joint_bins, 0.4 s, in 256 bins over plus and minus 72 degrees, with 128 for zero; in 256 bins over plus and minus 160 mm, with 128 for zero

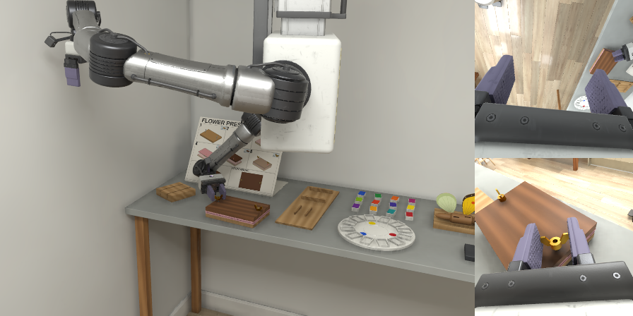R joints 22 51 -59 50 -50 103 -144, 288 -420 68, -47 85 -24, 88 48 0, 35. L joints 100 7 -79 67 -86 101 45, 595 -18 560, 4 -6 -100, -27 -96 5, 94. Torso joints 680. Base. Camera -1 1304 774, 12 -95 -30, -99 -13 1

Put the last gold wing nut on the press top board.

128 128 128 128 128 128 128 85 128 128 128 128 128 128 128 255 128 128 128 128
